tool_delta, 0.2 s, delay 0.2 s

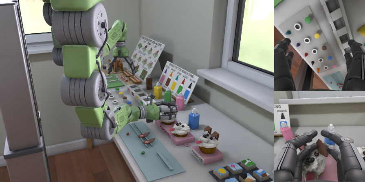R 160 547 1119, 92 11 37, 37 0 -93, 7, tips 19 -11 147, 18 11 147, -18 12 147, -18 -12 147. L -99 472 1495, 0 100 0, 99 0 -16, 126, tips 18 74 147, 18 -74 147, -18 -74 147, -18 74 147. Base. Camera 639, -1 37 93, 100 2 0

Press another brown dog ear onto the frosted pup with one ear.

R502498500500500500493t500506500i500494500m500494500r500507500 B500500500
